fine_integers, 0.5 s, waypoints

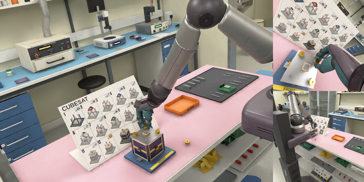R 531 245 988, 0 0 -100, 100 -5 0, 11, tips 16 34 124, 24 59 125, 6 59 125, -10 41 57, -22 41 51. Base. Camera -223 833 1585, 73 -55 -41, -64 -75 -14
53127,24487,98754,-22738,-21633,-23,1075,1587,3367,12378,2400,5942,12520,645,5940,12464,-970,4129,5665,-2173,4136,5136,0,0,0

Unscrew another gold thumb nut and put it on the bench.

53166,24384,98825,-9983,-29759,11,0,1591,5559,11578,2149,4794,12092,576,4938,11976,-1058,4209,5597,-2164,4212,5066,1,3,0
